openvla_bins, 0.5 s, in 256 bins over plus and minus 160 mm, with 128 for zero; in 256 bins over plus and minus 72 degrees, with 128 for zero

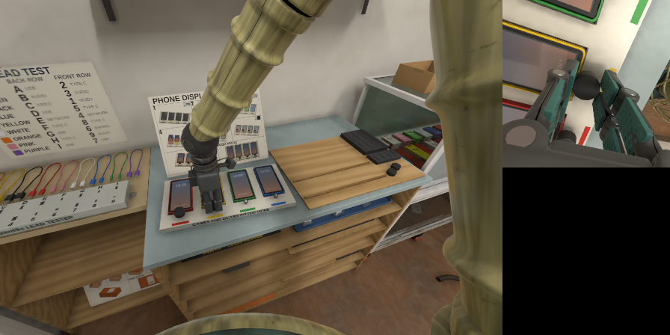R -119 108 625, 0 76 64, 26 62 -74, 30. Base. Camera 1390, 0 -76 -65

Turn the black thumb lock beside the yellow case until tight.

128 128 128 128 123 124 94 128 128 128
